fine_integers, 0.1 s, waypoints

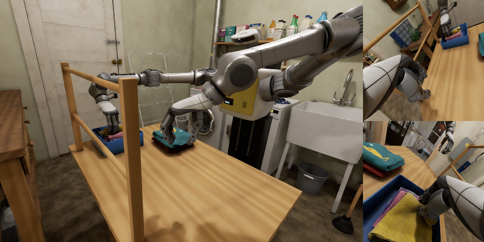R 731 -301 898, 0 17 -98, 0 98 17, 8, tips 15 32 135, 26 56 136, 8 57 138, -12 53 132. L 718 186 1033, 6 -7 -100, -63 77 -9, 34, tips 14 -26 134, 25 -76 135, 7 -76 135, -12 -76 131. Base. Camera 1026 521 1252, -63 -69 -34, -75 66 4
73067,-30103,89819,-50,-31261,-2736,822,1543,3224,13535,2576,5585,13624,769,5748,13848,-1156,5280,13195,71828,18625,103273,-10498,29281,-1332,3420,1448,-2555,13378,2500,-7593,13528,651,-7596,13481,-1159,-7575,13144,0,0,0

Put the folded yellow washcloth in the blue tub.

72974,-29608,91421,-52,-31320,-1997,0,1840,5610,12740,2276,4268,13113,561,4645,13262,-1141,5186,13131,71835,18638,103269,-10316,29371,-1423,3421,1448,-2564,13378,2433,-7614,13466,649,-7601,13477,-1156,-7579,13141,-16,-49,7
